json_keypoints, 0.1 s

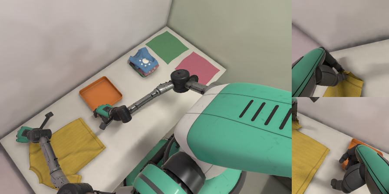R 475 136 97, 7 30 -95, 100 -1 7, 29, tips 15 16 124, 15 78 125, 7 43 74, -10 40 66, -22 39 60. L 673 433 38, 14 9 -99, -84 -51 -17, 0, tips 15 -38 125, 16 -52 126, 7 -45 63, -10 -43 56, -22 -42 51. Base. Camera 139 252 992, 26 -39 -88, -72 -69 10
{"right": {"points": [466.9, 100.2, 210.7, 450.8, 136.5, 94.8, 499.9, 136.0, 98.3], "thumb": [15.3, 16.2, 124.3], "index": [15.2, 77.6, 125.4], "middle": [6.6, 43.2, 74.2], "ring": [-10.0, 40.4, 65.7], "little": [-21.6, 39.3, 59.6]}, "left": {"points": [656.7, 421.9, 156.6, 665.0, 427.7, 36.7, 681.8, 438.0, 40.0], "thumb": [15.0, -38.4, 125.5], "index": [16.5, -52.0, 125.8], "middle": [6.6, -44.8, 62.7], "ring": [-10.0, -42.8, 56.0], "little": [-21.8, -41.6, 50.7]}, "base": [0.0, 0.0, 0.000]}

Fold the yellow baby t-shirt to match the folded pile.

{"right": {"points": [463.8, 101.1, 212.1, 448.1, 137.3, 96.1, 497.2, 136.8, 99.8], "thumb": [15.4, 16.1, 124.3], "index": [15.4, 77.2, 125.6], "middle": [6.6, 43.3, 73.9], "ring": [-10.0, 40.4, 65.3], "little": [-21.3, 39.3, 59.3]}, "left": {"points": [653.8, 422.7, 158.4, 662.7, 428.4, 38.4, 679.5, 438.7, 41.8], "thumb": [19.4, -73.6, 107.9], "index": [23.3, -19.2, 108.0], "middle": [6.6, -44.8, 62.6], "ring": [-10.1, -43.0, 55.8], "little": [-21.4, -41.6, 50.6]}}
